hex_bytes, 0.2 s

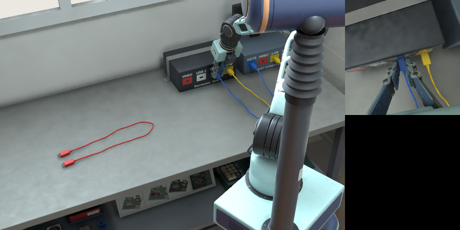R 136 1043 1601, -15 91 39, 93 0 38, 17. Base. Camera 1112, -2 61 79, 100 4 0

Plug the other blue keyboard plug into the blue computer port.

800800800800800800C0D800800800
